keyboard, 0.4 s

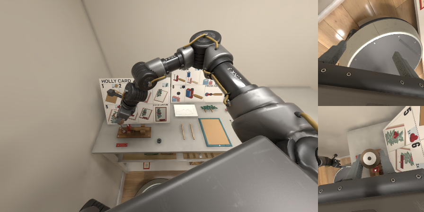R -212 455 322, -58 82 -1, -2 0 100, 38. L -256 1067 -112, 17 97 19, 70 -26 67, 110. Head -22 49. Camera 1445, 0 75 66, 100 0 0

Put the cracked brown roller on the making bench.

R> d84 f2 w6 x6
